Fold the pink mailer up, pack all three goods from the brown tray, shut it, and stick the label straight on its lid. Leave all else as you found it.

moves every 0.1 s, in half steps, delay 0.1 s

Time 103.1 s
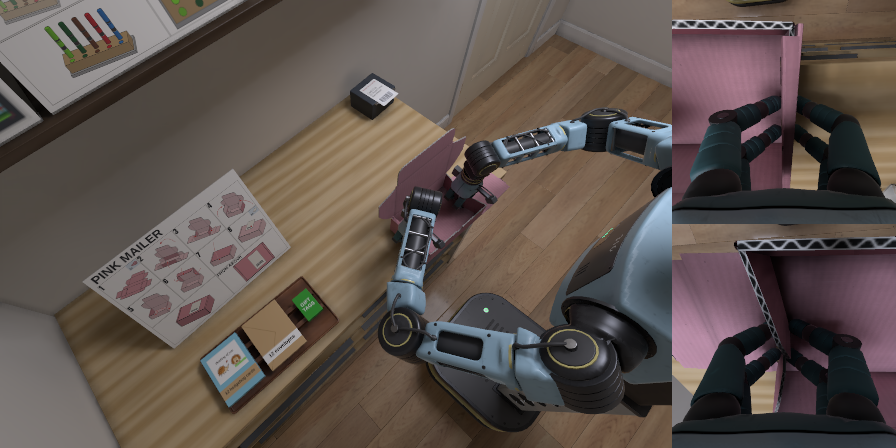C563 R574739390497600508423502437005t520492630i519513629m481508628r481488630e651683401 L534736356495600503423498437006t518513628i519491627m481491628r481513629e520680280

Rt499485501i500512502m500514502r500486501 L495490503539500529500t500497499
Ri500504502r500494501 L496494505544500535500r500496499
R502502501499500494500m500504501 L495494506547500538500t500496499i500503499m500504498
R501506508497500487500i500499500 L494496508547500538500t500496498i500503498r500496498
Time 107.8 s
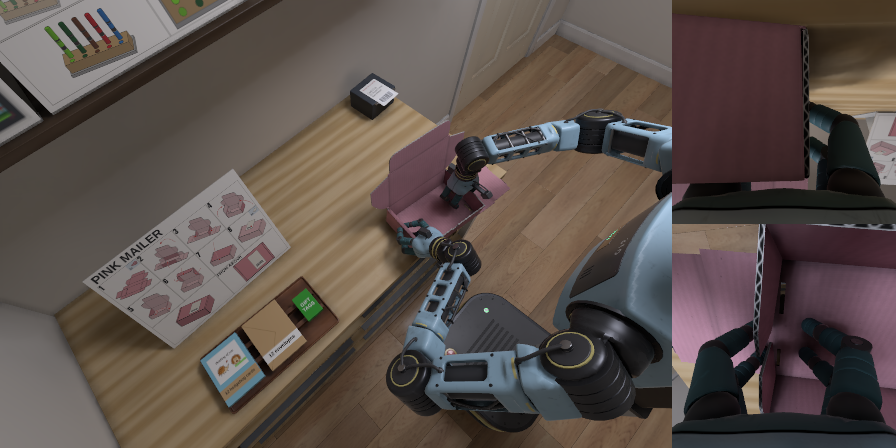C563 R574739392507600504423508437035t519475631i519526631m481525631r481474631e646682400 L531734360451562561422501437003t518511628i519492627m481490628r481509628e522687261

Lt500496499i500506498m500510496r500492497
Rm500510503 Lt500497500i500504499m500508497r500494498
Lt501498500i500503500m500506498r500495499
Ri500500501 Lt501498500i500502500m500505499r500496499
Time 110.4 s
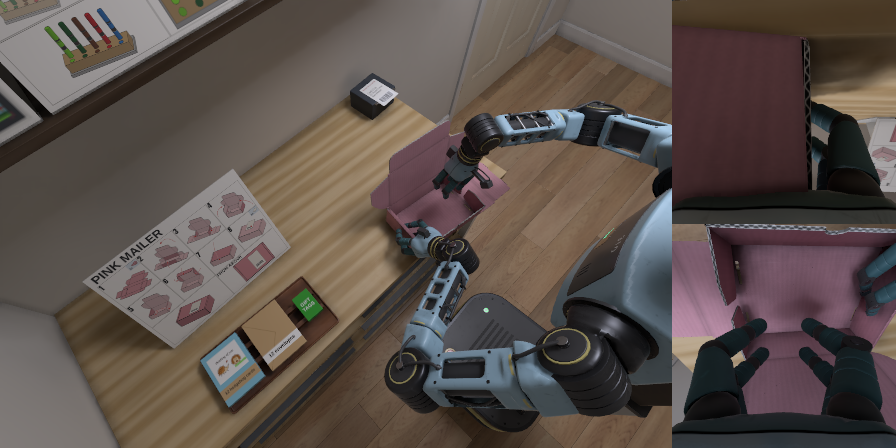C563 R560716386483598500419486443035t519475631i519526631m481525631r481474631e642679401 L531736360453565560422501437007t518514630i519490629m481489629r481511629e522687261

R364484439496496533500
R370486441496496530500
R388498448498498522500
R410510456
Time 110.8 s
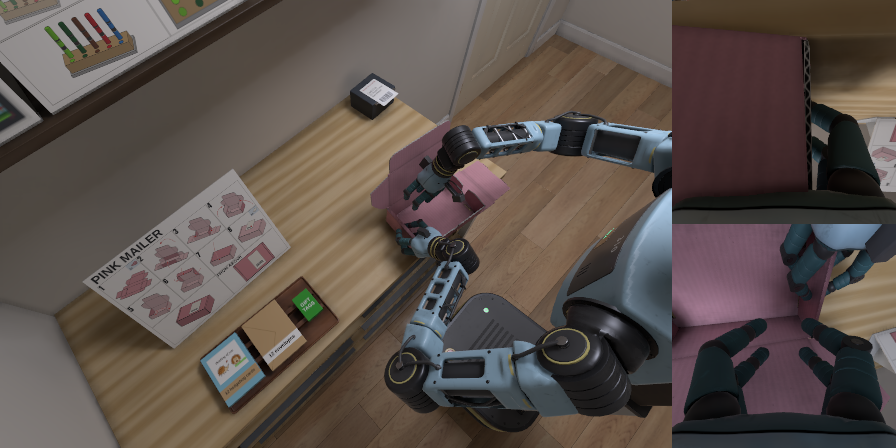C563 R537714376466594498424471441035t519475631i519526631m481525631r481474631e628679395 L531736360453565560422501437007t518514630i519490629m481489629r481511629e522687261

R427520459
R441522465
R459520474
R479518488
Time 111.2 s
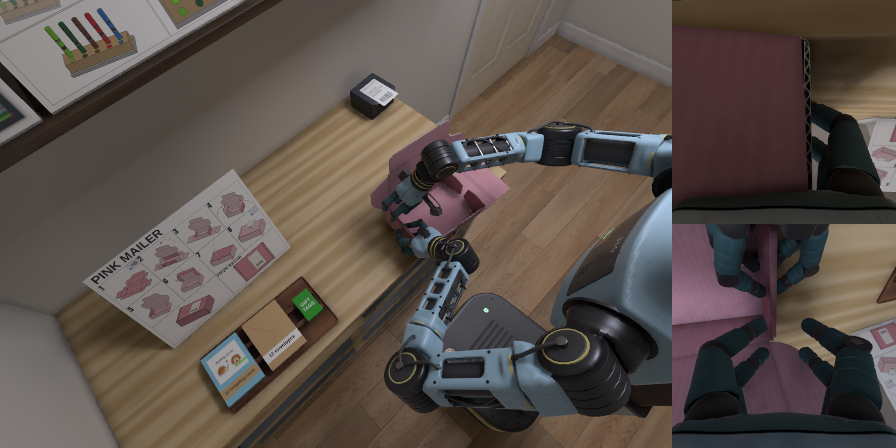C563 R523716369462593497426468441035t519475631i519526631m481525631r481474631e617678387 L531736360453565560422501437007t518514630i519490629m481489629r481511629e522687261

R493512497500500503500
hold
hold
hold
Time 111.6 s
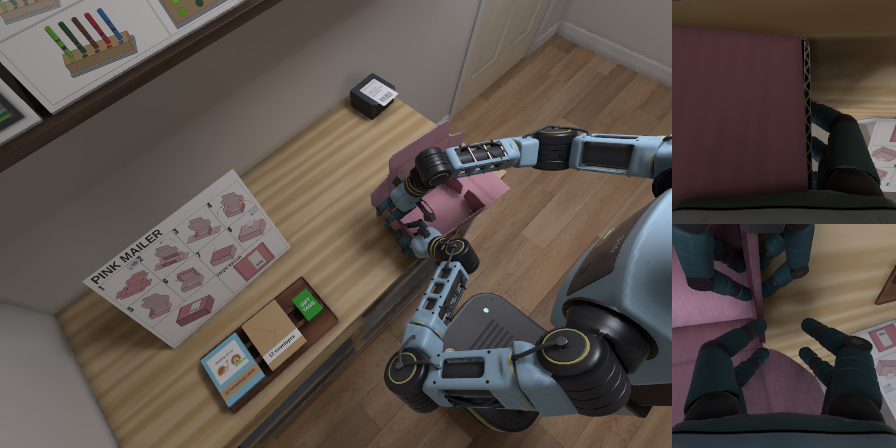C563 R520718368461592497426467441035t519475631i519526631m481525631r481474631e615678385 L531736360453565560422501437007t518513630i519490629m481489629r481511629e522687261

R500504500
R502508501
R502512501
R502514501
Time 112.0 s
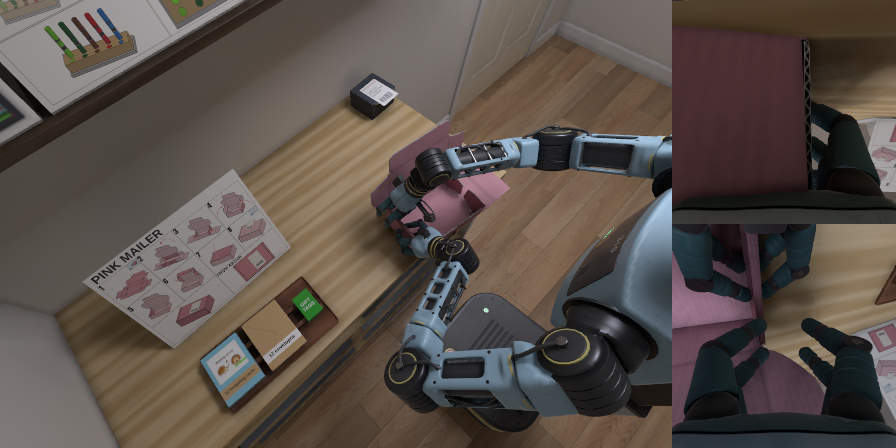C563 R520719368461592497426467441035t519475631i519526631m481525631r481474631e616678385 L531736360453565560422501437007t518513630i519490629m481489629r481511629e522687261

R502514501
R500516500
hold
Rt500498501
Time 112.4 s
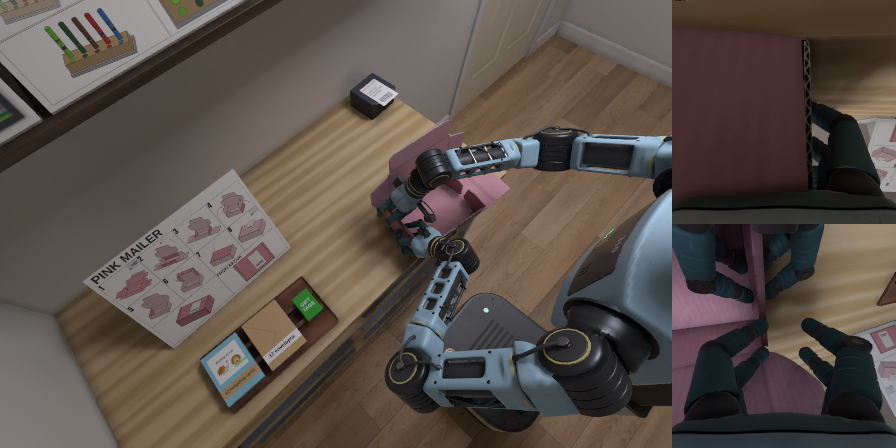C563 R521720368461592497426467441033t519477630i519526631m481525631r481474631e616679385 L531736360453565560422501437007t518513630i519490629m481489629r481511629e522687261

R498512499t500497502
Rt500496502
Rt500495502
hold
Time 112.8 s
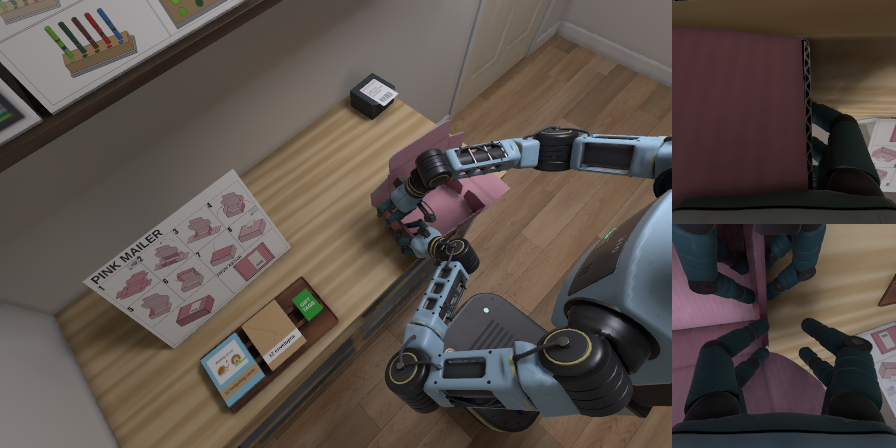C563 R521720368462592497426467441032t518477630i519526631m481525631r481474631e616679385 L531736360453565559422501437007t518514630i519490629m481489629r481511629e522687261

Rt500494502
Rt501493502
L494510501
Rt501493502 L497506500502500504500
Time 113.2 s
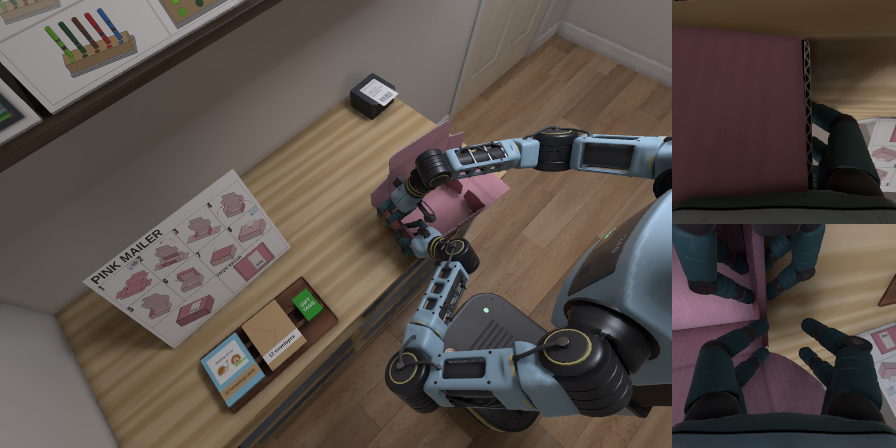C563 R521720368462592497426467441033t518477630i519526631m481525631r481474631e616679385 L531736360453565559422501437007t518513630i519490629m481489629r481511629e522687261

R498514499t501492503 L497500500
L497496500500500503500
Rt500492503 L499492502502500501500
R500516497t500491502 L499488502
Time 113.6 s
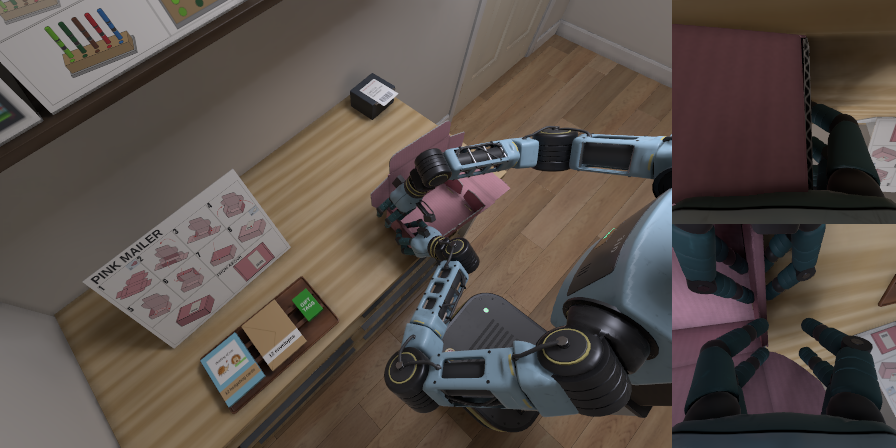C563 R521720368462592497426468441033t519477631i519526631m481525631r481474631e616679385 L531736360453565559422501437008t518514630i519490629m481489629r481511629e522687261

L500486500t500500499i500499500m500502500r500499500
Rt500490502 L500490500500500500500t500501500i500498501m500501500r500501500
R500518500 Lr500499500
Rt500490502 Lt500499500i500501500m500503499
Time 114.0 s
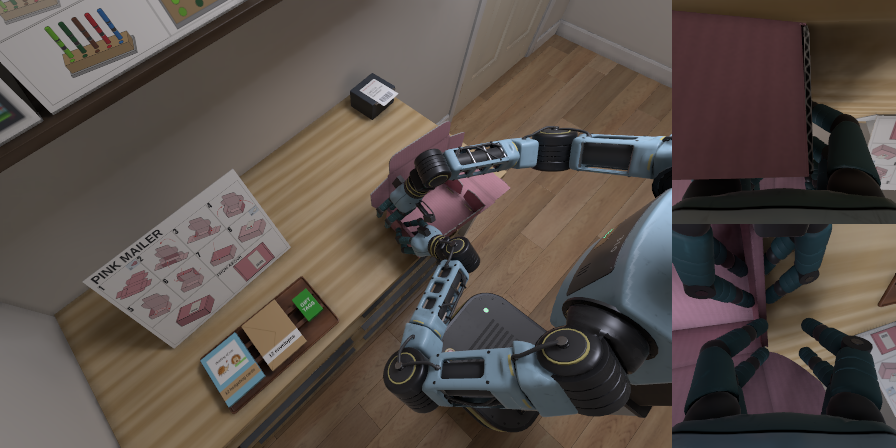C563 R521720368462592497426468441034t519476631i519526631m481525631r481474631e616679385 L531734361453565559422501437009t518514630i519489629m481488630r481512629e522687261

Lt500498500r500498500
Rt500489502 Lr500497499
Lt500498500i500502500m500504499
Rt501488502 Lt500497500r500496499
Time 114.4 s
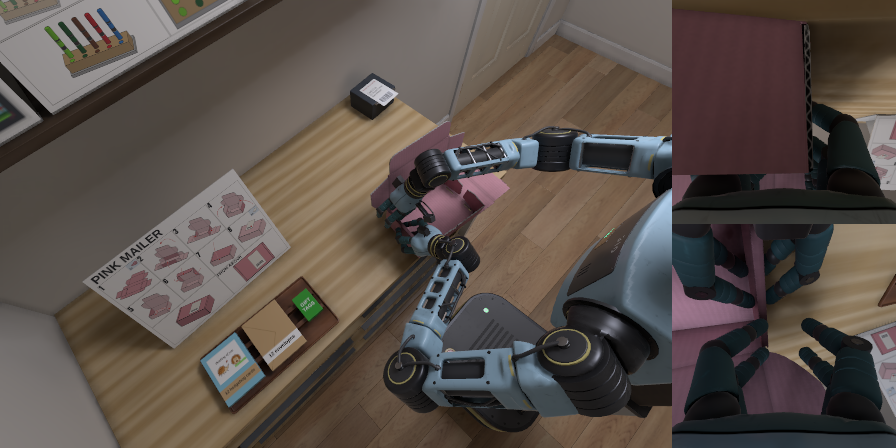C563 R520720368462592497426468441034t518476631i519526631m481525631r481474631e616679385 L531734361453565559422501437009t518514630i519489629m481488630r481512630e522686261

Lt500497499i500502499
Li500502499m500505498
Rt501488502 Li500502499r500496499
Li500503499m500506498
R500500500500500500500t500487502 Lt500497499r500496498
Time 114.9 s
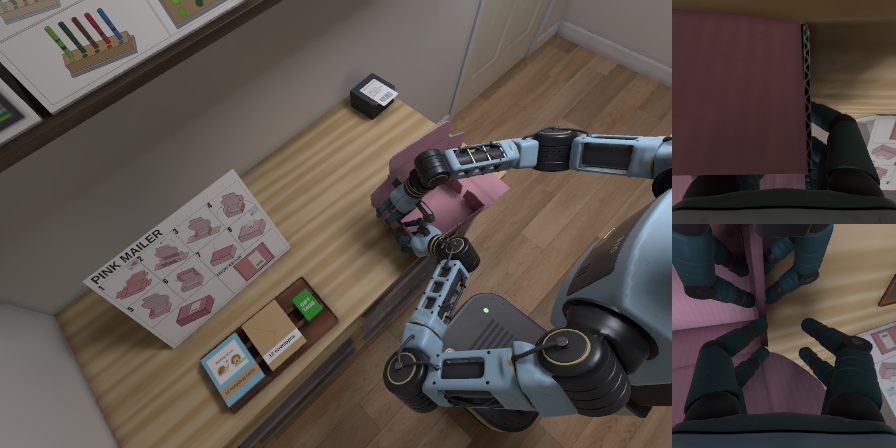C563 R520720368462592497426468441034t519476631i519526631m481525631r481474631e615679385 L531734360453565559422501437007t518513630i519490629m481488630r481511630e522686261

hold
hold
Rt500500501
Rt500508499
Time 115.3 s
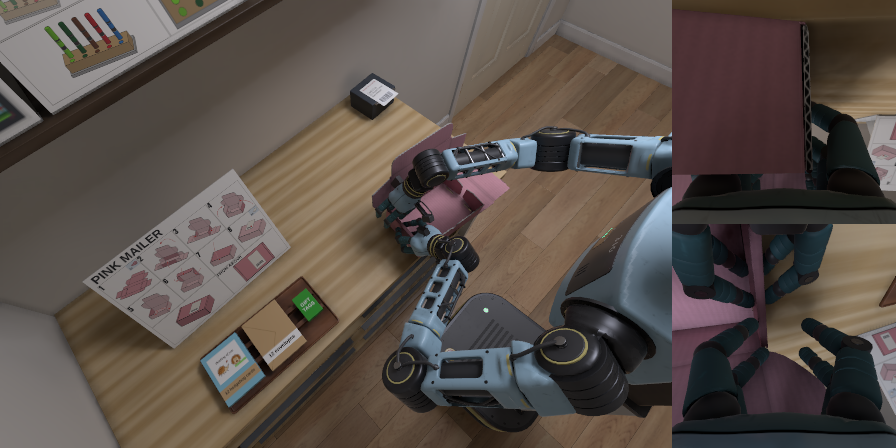C563 R520720368463593497426468441045t519464633i519526631m481525631r481474631e615679385 L531734361453565559422501437007t518513630i519490629m481489630r481511629e522686261

Rt500510498
hold
hold
Rt500492500i500509500m500509500r500491500 Lt500498499i500502499m500504498r500497499
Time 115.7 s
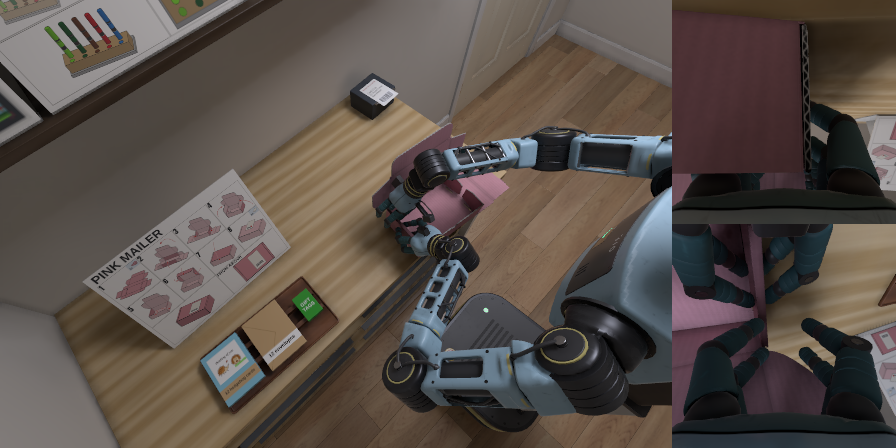C563 R520720368462593497426468441036t519473631i519526631m481525631r481474631e616679385 L531734361453565559422501437007t518513630i519490629m481489630r481511629e522686261

Rt500490500m500510500 Lt500499500i500501500m500501500r500499500
Lt500502500i500498500m500498500r500502500
Rt500497500 Lt500504500i500496500m500496500r500504500
Rr500498500 Lt500507500i500492500m500492500r500507500
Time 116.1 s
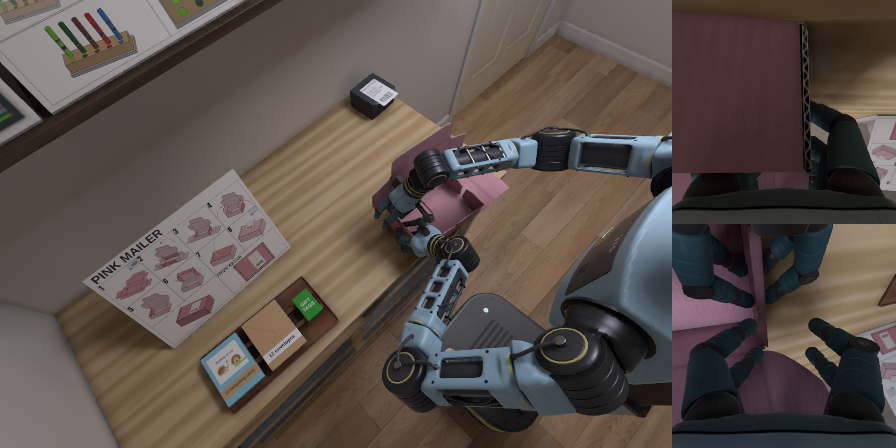C563 R520720368462592497426468441053t519464631i519534631m481534631r481467631e616679385 L531734361453565559422501437009t518514630i519489629m481487630r481512630e522686261

Lt500519501i500478501m500479501r500520501
Lt500529501i500468502m500469501r500531502
Lt500528500i500469501m500470500r500530501
Lt500518500m500480500r500521500
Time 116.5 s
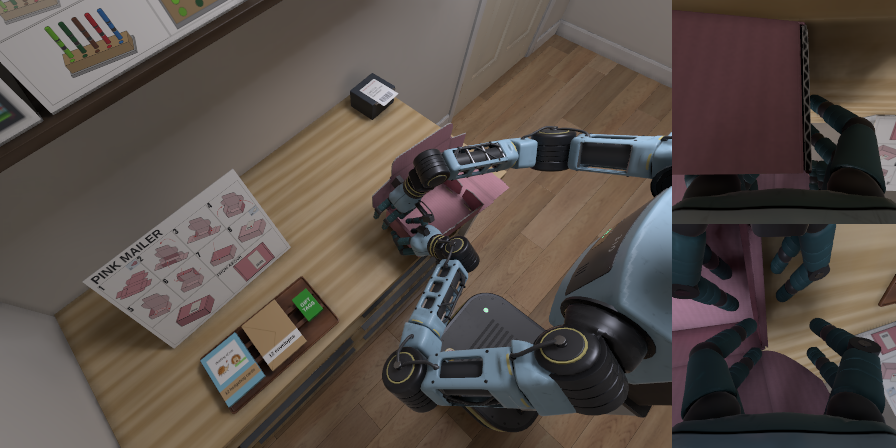C563 R520720368462592497426468441054t519464631i519534631m481535631r481466631e616679385 L531734361453565559422501437055t518537632i519466631m481465632r481534632e522686261

hold
Li500495500
Lm500498500
hold
Lr500501500
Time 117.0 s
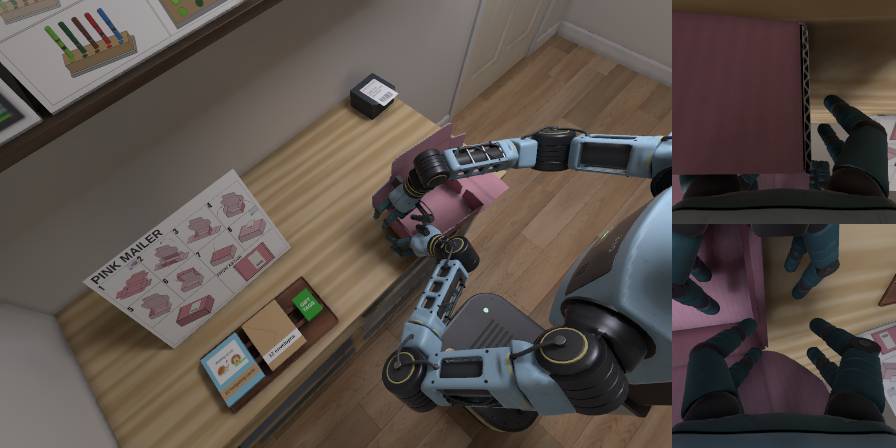C563 R520720368462592497426468441054t519464631i519534631m481535631r481466631e616679385 L531734361453565559422501437083t518549631i519451631m481451631r481549631e522686261

hold
R503498500500500503500e502526478
Re503544458
Re501554439
R503498500e499548435
R504488498e496526458 L503496500
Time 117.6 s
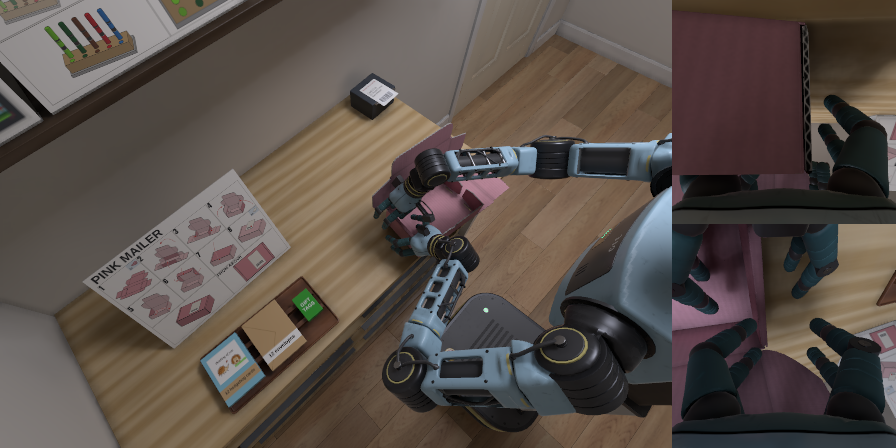C563 R520720368461592496427467441054t519465631i519534631m481535631r481465631e616684380 L531734361453565559422501437083t518549631i519450631m481451631r481549631e522686261

R510476500 L503496500
R546472514500502497500 L503494500
R590476532498502496500 L503494500
R627484546498500493500 L503492500
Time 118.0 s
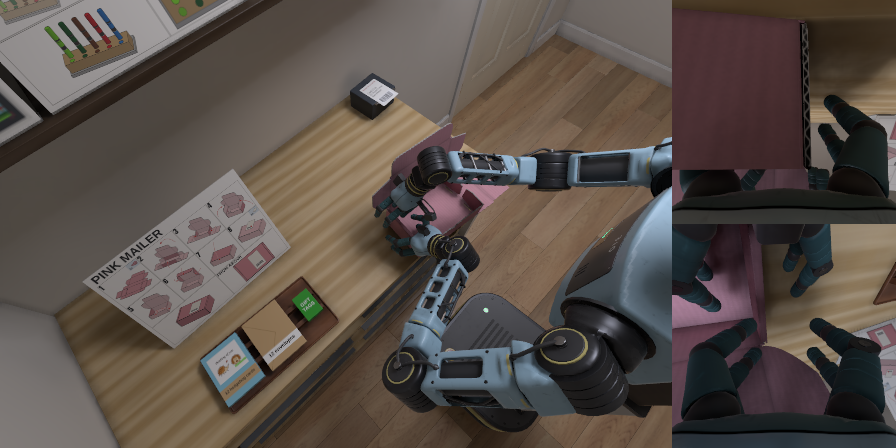C563 R522717368461592497426467441054t519465631i519535631m481535631r481465631e616688375 L531733361453565559422501437083t518549631i519450631m481451631r481549631e522686261

R645490550496500492500 L504492501
R649492551495500491500 L500494503488502493500
R649492551495500491500 L496498505475506483500
R649498551493500492500 L493498505465508477500
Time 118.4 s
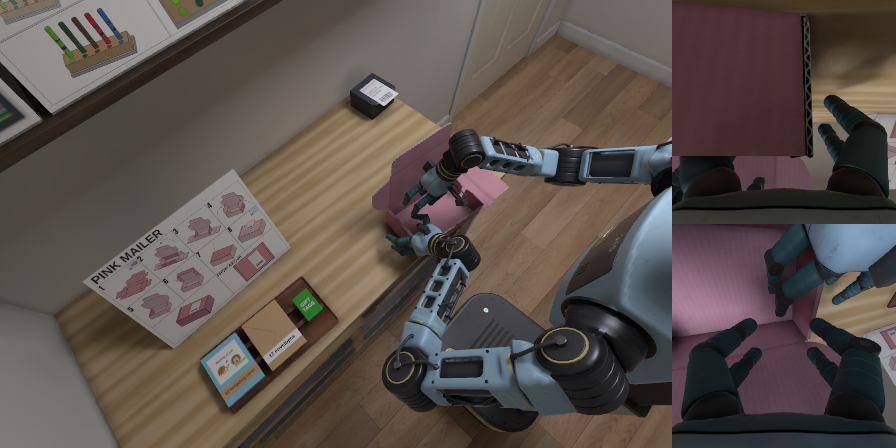C563 R540715375463593496425468442054t519465631i519535631m481535631r481465631e633694383 L531732361453565559422501437083t518549631i519450631m481451631r481549631e521686261

R649508551491502495500 L495498506461510471500
R650516549490504497500 L498498506460508473500
R650518549487506497500 L501500508462508474500
R649518548487506497500e650488493 L507502508466504478500
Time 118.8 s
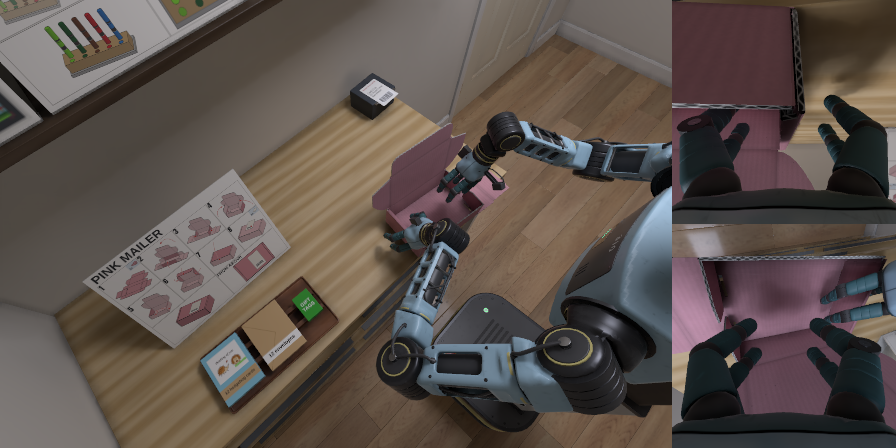C563 R568715385465593492423467445054t519465631i519535631m481535631r481465631e656697387 L530733362467583545419500441083t518549631i519450631m481451631r481549631e519682266

R647520547487506500500e653478480 L509504508468502482500
R643534530484508510500e665474448 L511506506470500483500
R637552508478508524500e674470409 L512506507470498486500
R631572485473510537500e664472360 L512506507470498486500
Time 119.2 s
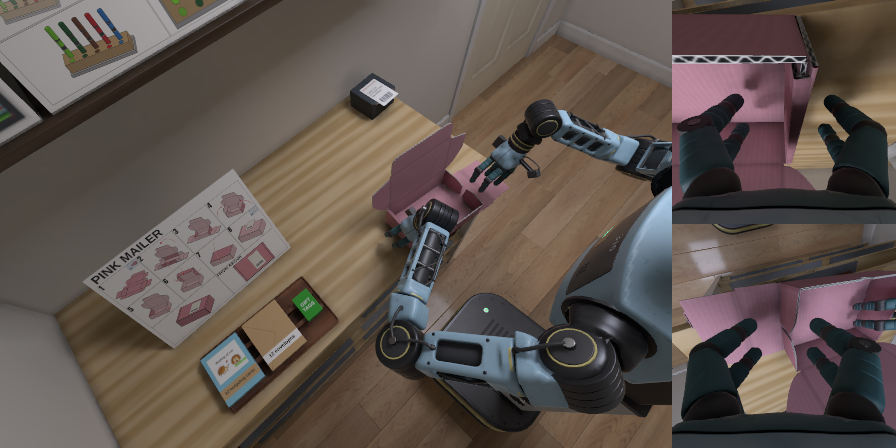C563 R589718392465593487422463450054t519465631i519535631m481535631r481465631e682695384 L531734363477592530418498443083t518549631i519450631m481451631r481549631e519680275

R625584473471512546500e635474326 L512508507472498487500
R614594474474514548500e590480326 L512508507472500487500
R599602482475518547500e547490350 L512508507472500487500
R575612496479520542500e506510394 L512508507470498486500
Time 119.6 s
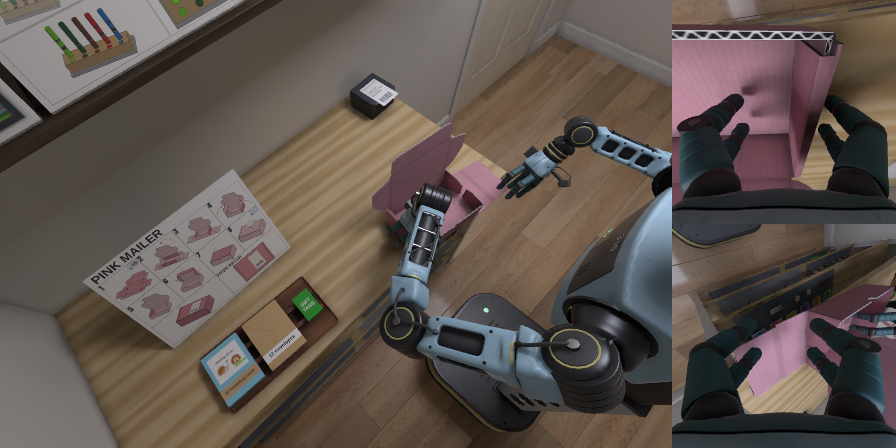C563 R612731389441577474433436463054t519465631i519535631m481535631r481465631e706691358 L534736364485598512418494443083t518549631i519450631m481451631r481549631e521680283

R552618509480520538500 L511508506472498487500
R536618513482520535500 L507512503480498489500
R526612516485518531500 L504512501
R517580511490514522500 L501516498497500497500
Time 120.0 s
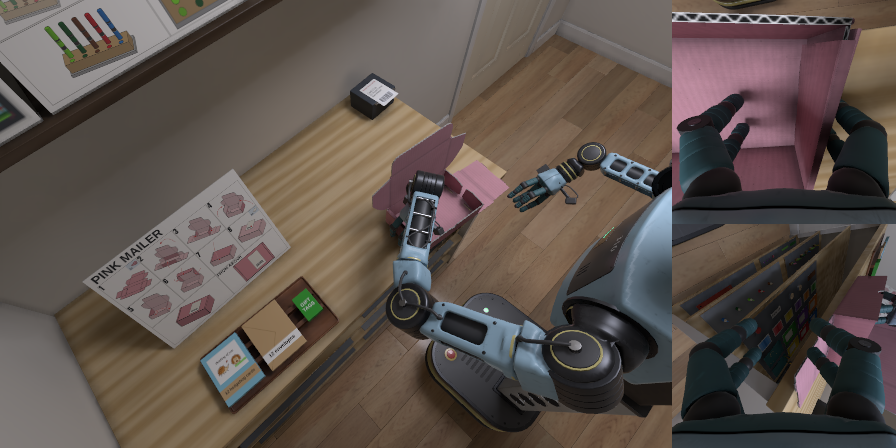C563 R622747389424559473445419478054t519465631i519535631m481535631r481465631e704694344 L535737365492600497418491443083t518549631i519450631m481451631r481549631e525679292

R507542508 L500516497
L500516497
R499502502 L500516497
L500518497m500499500
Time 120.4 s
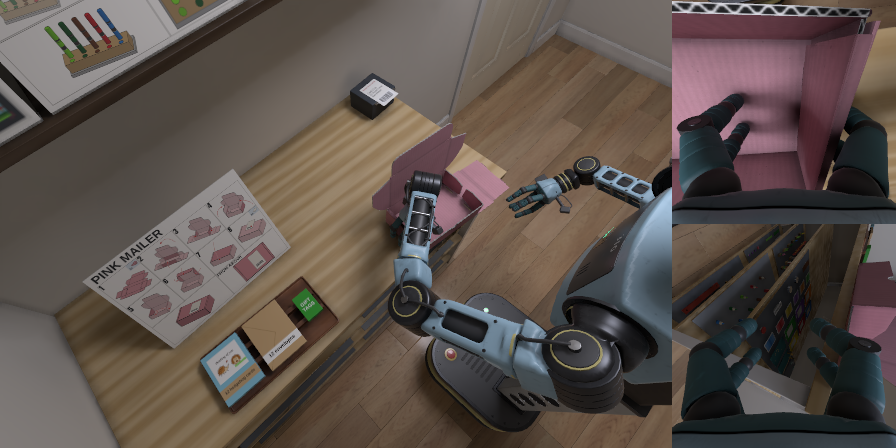C563 R624760392415547475455411487054t519465631i519535631m481535631r481465631e699698344 L536739365494600495418492443083t518549631i519450631m481451631r481549631e526679293

hold
Lm500498500
hold
hold
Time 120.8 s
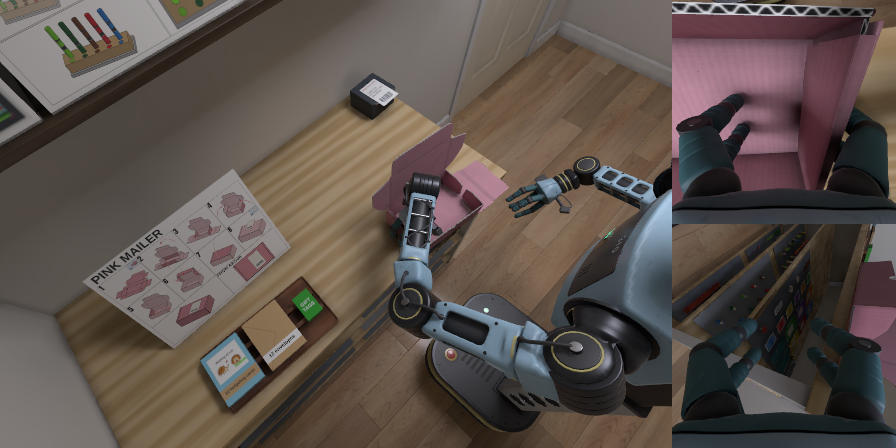C563 R624760392415547475455412487054t519465631i519535631m481535631r481465631e699698344 L536740365495600496418494443083t518549631i519450631m481451631r481549631e526680292

R489502514 L500518497m500497501
R477504528 L500522497
R469504539
R467500540500498500500
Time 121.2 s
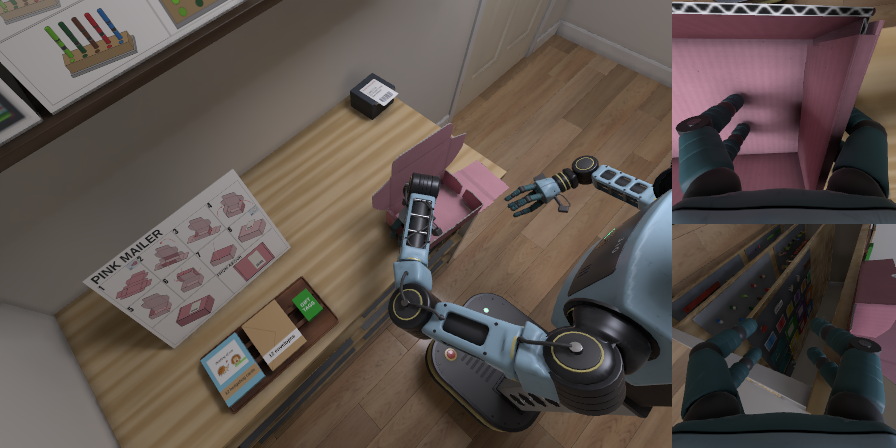C563 R623760393415547475455412486054t519465631i519535631m481535631r481465631e698699346 L536740365496600497418494443083t518549631i519450631m481451631r481549631e526680292

R476474532500496500500 Lm500496501
R486444520
R494418508501494498500 Li500499501
R494410501501492498500 Lm500495501
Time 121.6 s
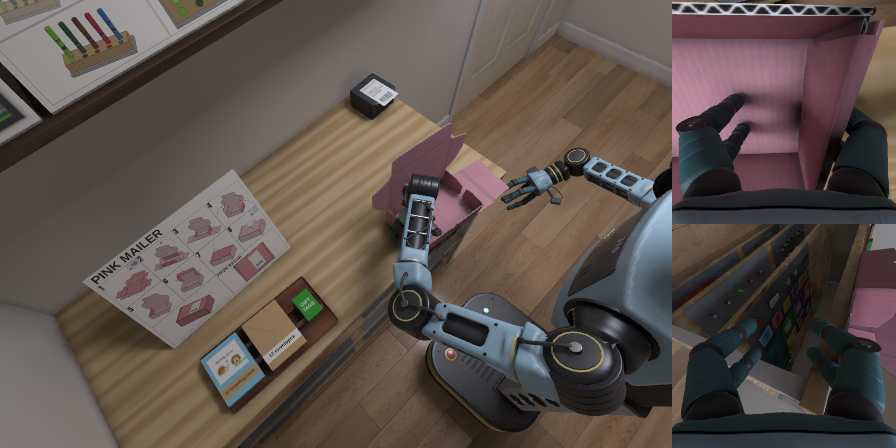C563 R619757399416547474455412486054t519465631i519535631m481535631r481465631e696700351 L536740365496600497418495443083t518549631i519451631m481452631r481549631e525680292

R488408496500486497500
R479410494500484497500
R469414490504480495500 Lm500495500
R460418486508478493500 Li500499500m500494500
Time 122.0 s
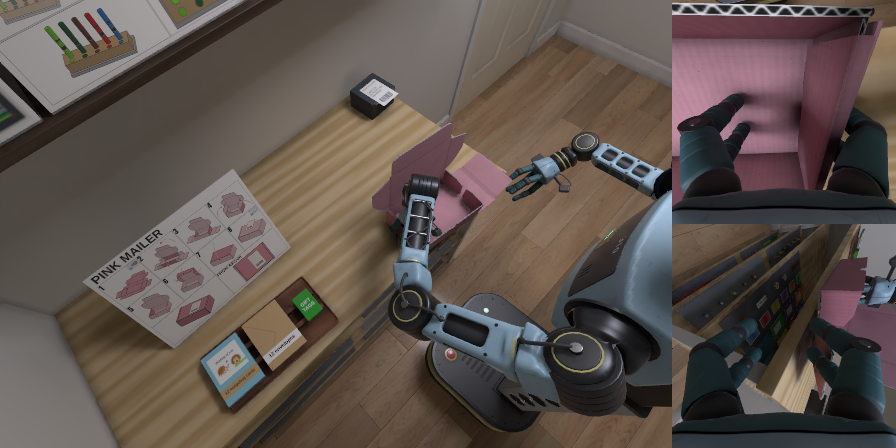C563 R617742398418549469454413482054t519465631i519535631m481534631r481465631e701696352 L536740365496600497418495443083t518549631i519450631m481451631r481549631e525680292

R451424484512476492500
R442428479513478490500
R436436474515480484500m500502501
R431442470518482481500 Lm500494500
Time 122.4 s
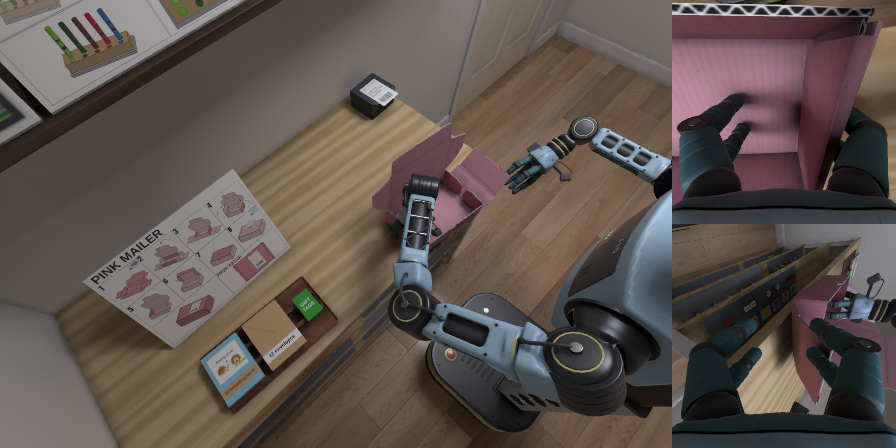C563 R610729395425555463453417471054t519465631i519535631m481534631r481465631e702694359 L536740365496600497418495443083t518549631i519450631m481451631r481549631e525680291

R427452467522486476500 Lm500493500
R428462465524490473500
R441474471523494475500
R467484486518498478500m500503500
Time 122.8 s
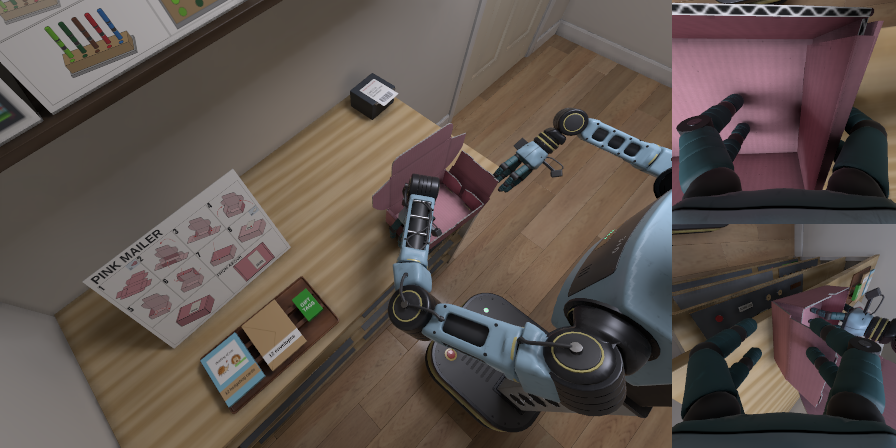C563 R600721391435566463447426459054t519465631i519535631m481534631r481465631e698693371 L536740365496600497418495443083t518549631i519450631m481451631r481549631e525680291

R515496517508500491500
R559510545497500500500 Lm500493500
R585534561
R591554566
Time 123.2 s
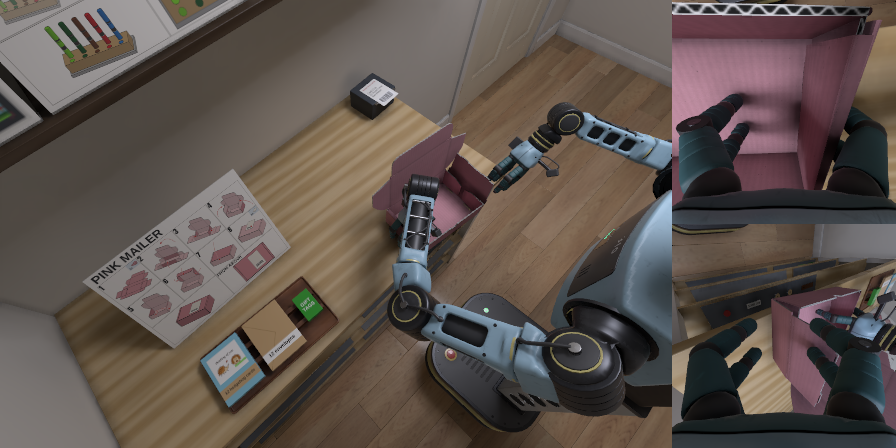C563 R599719390443576468440435452054t519465631i519535631m481535631r481465631e698690376 L536740365496600498418496443084t518549631i519449631m481451631r481549631e525680291

R587562568497500503500
R580560570m500500499
R562548573499500502500m500499500
R535536577 Lm500492500
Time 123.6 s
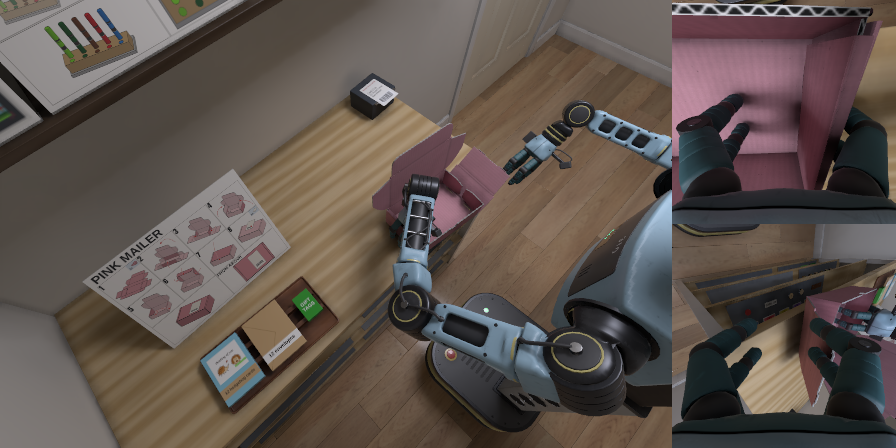C563 R613728401442574466442433454054t519465631i519535631m481537631r481465631e703688371 L536740365496600498418495443084t518549631i519450631m481451631r481549631e525680291

R500520580m500499500 Li500500501
R473510578
R469502557
R481500533 Li500501500m500492499
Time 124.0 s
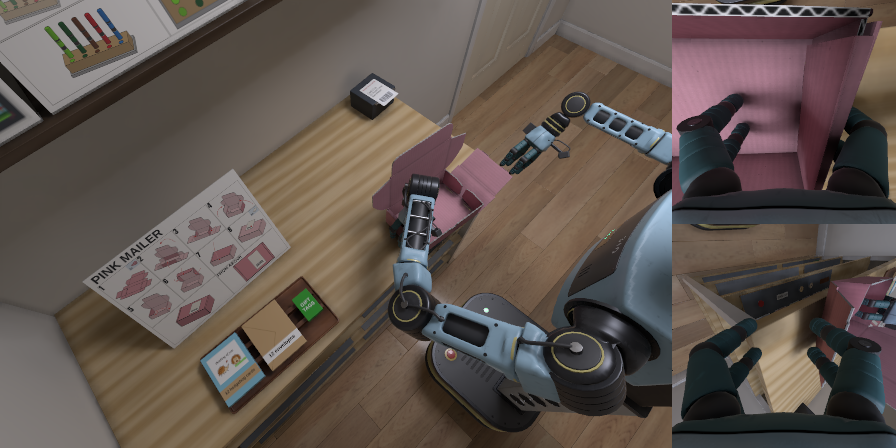C563 R616732414441573465443432454054t519465631i519535631m481535631r481465631e699688377 L536740365496600497418495443084t518549631i519450631m481451631r481549631e525680291

hold
hold
hold
hold
Lm500491500
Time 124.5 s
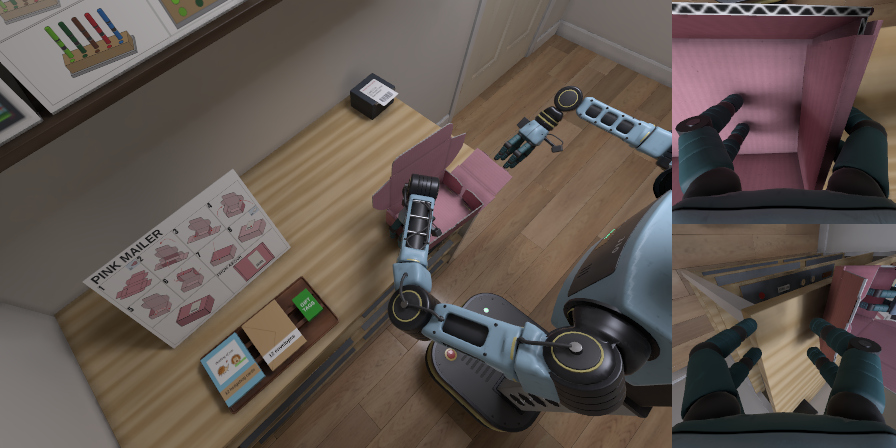C563 R614732418441574466442433454054t519465631i519535631m481535631r481465631e696688380 L536740365496600497418495443084t518549631i519450631m481451631r481549631e525680291

R496502499501500498500
R489508494507502488500
R480510486516502477500
R475508483515502479500
R471502482508500491500 Li500502501
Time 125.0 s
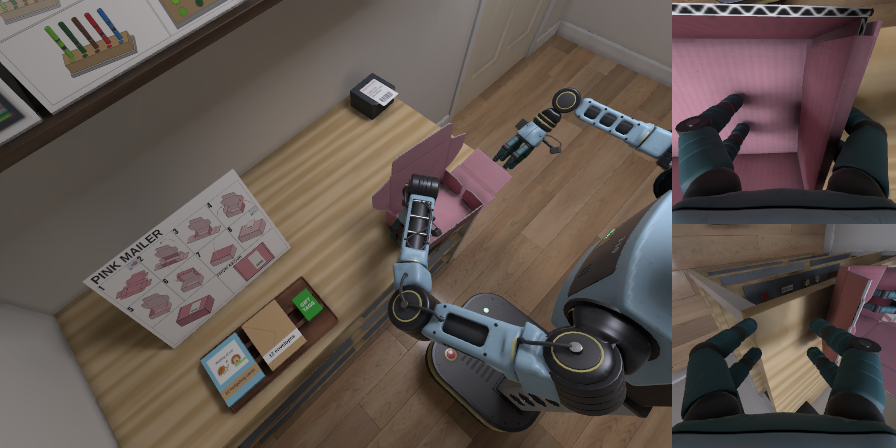C563 R612733417445578469438438452054t519465631i519535631m481535631r481465631e696688381 L536740365496600498418495443084t518549631i519450631m481451631r481549631e525680291

R473496483492500509500
R473488483481498526500
R473484483474498535500
R471480485473496540500 Lm500490499
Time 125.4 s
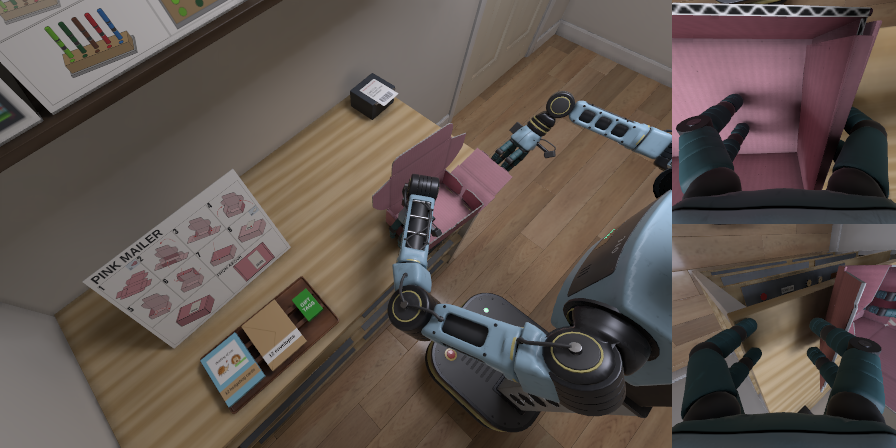C563 R608732414445577469439437452054t519465631i519535631m481535631r481465631e695689381 L536740365496600498418495443084t518549631i519450631m481451631r481549631e525680291

R468478482474496538500
R464474478478498531500
R456466472
R446460464495500506500
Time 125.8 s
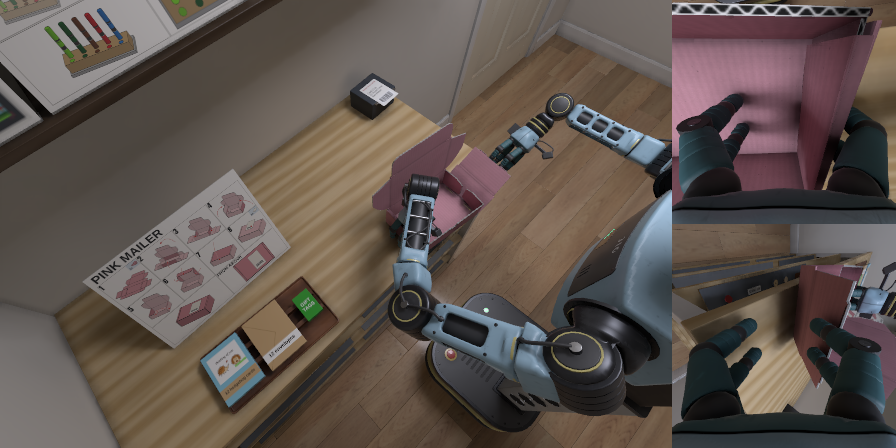C563 R603728410431559457455419462054t519465631i519535631m481535631r481465631e692693378 L536740365496600497418495443084t518549631i519450631m481451631r481549631e525680291

R439458458501500498500
R434464457503500497500 Li500503501
R437480460501500496500
R441496462500500497500
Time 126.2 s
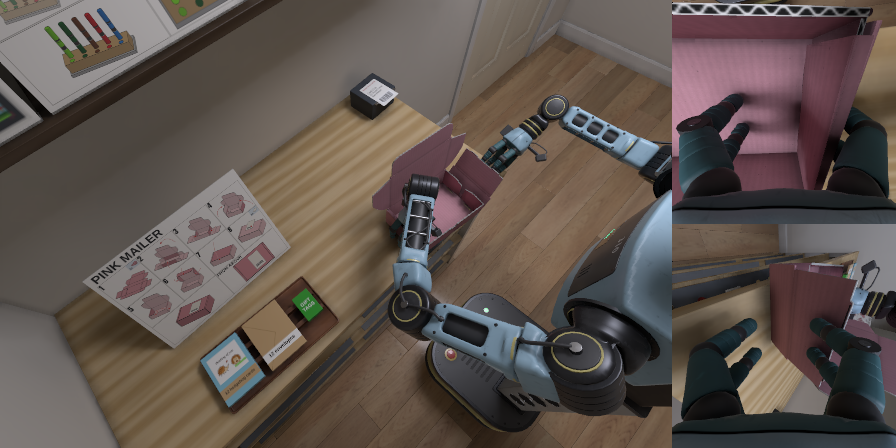C563 R594722405430556456457418463054t519465631i519535631m481535631r481465631e689695378 L536740365496600497418495443084t518549631i519450631m481451631r481549631e525680291

R444506465501500493500
R444510465504500488500
R445510466511502483500i500501500
R448512466517502475500 Lm500489499
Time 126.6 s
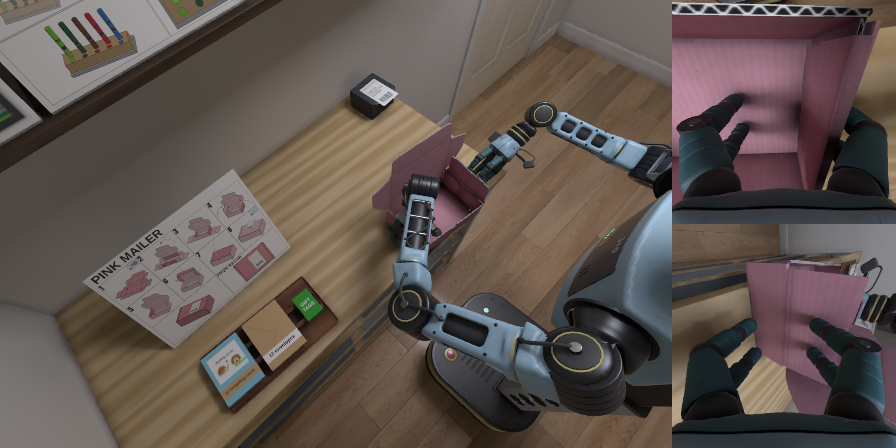C563 R585721398432559457454419463054t519465631i519534631m481535631r481465631e684697380 L536740365496600497418495443084t518549631i519450631m481451631r481549631e525680291

R455514469522502469500
R465516474526502462500
R474518481531504455500i500503501
R482518488533504452500 Li500504501
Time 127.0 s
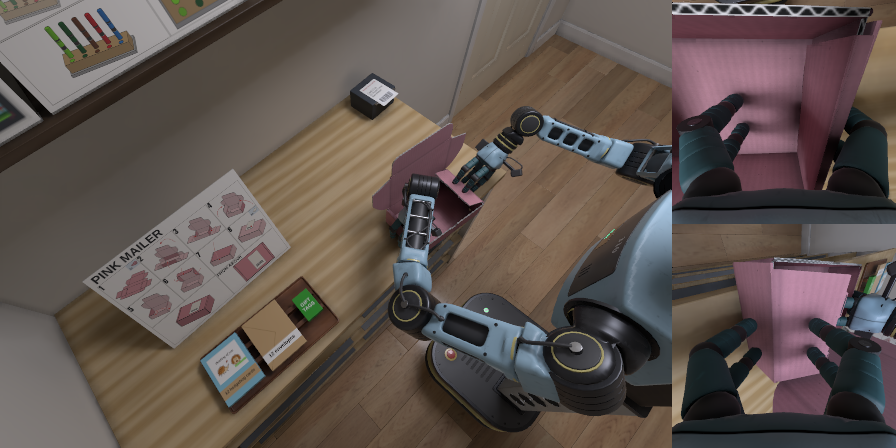C563 R576724392443574465441433455053t519465631i519534631m481535631r481465631e677696384 L536740365496600497418495443084t518549631i519450631m481451631r481549631e525680291

R485520493534504455500i500502501
R490520497531504458500
R493514499521502471500
Ri500501500
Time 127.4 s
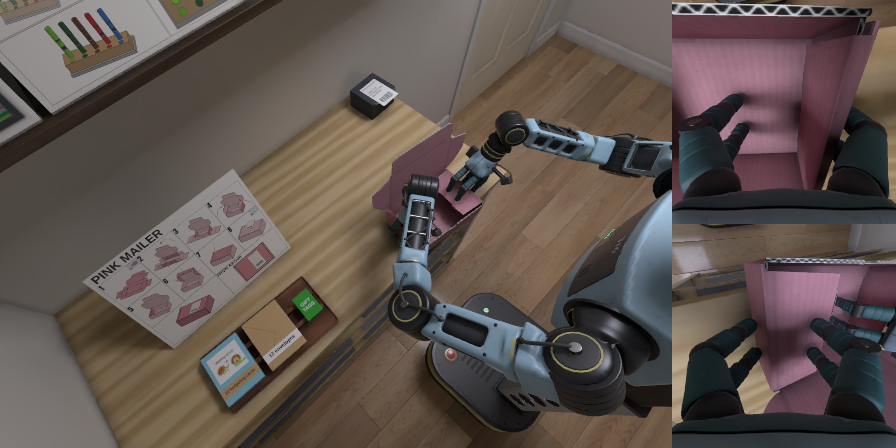C563 R574727391464591481426460446055t519465631i519535631m481535631r481465631e667695389 L536740365496600497418495443084t518549631i519450631m481450631r481549631e525680291

Li500504500
R499502502501500498500 Li500505500
hold
hold
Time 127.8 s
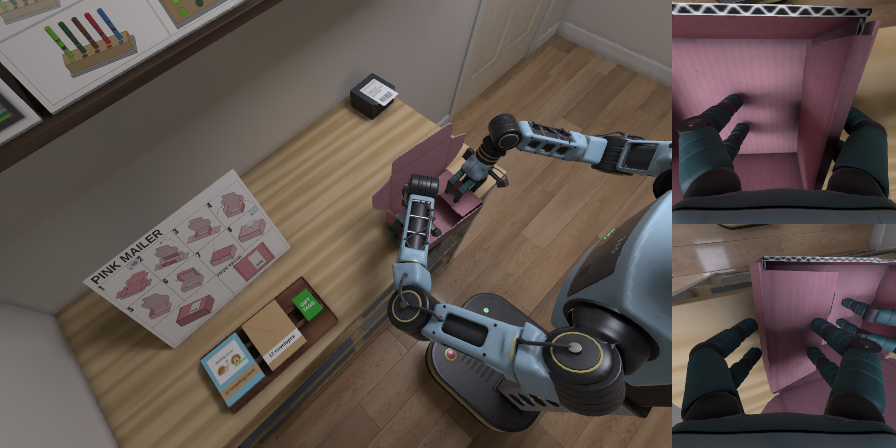C563 R574728391470594486423468445055t519465631i519536631m481535631r481465631e663695390 L536740365496600498418495443084t518549631i519450631m481450631r481549631e525680291

R499510502509502486500t500505500i500495500m500495500r500505500
R499516502517502475500 Lm500489499
R499522502523502465500t500505500i500495500m500495500r500505500
R499522502526502465500t500505500i500501500m500495500r500505500 Li500503501
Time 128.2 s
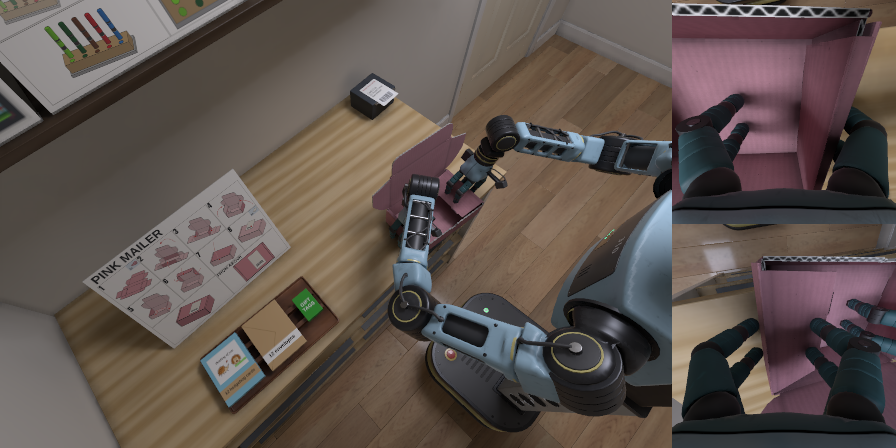C563 R574729391474596488422471444052t519467631i519535631m481533631r481467631e660695390 L536740365496600498418495443083t518549631i519451631m481450631r481549631e525680291

R502524504522502469500t500505500m500501500r500505500
R502524504517502475500t500505500m500501500r500505500
R505522507t500505500r500505500
R507520508505500491500t500505500r500505500
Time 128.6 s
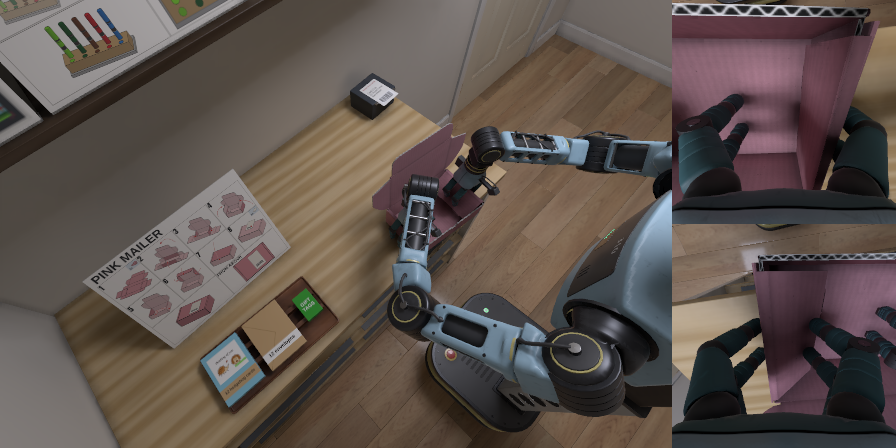C563 R574732391492600501418494443045t519473631i519534631m481530631r481473631e652694391 L535740365496600498418495443083t518549631i519450631m481450631r481549631e525680291

R507516508503500497500t500505500r500505500
R508514506t500505500r500505500
R508512506t500505500r500505500 Lm500490499
R509510508t500505500r500505500
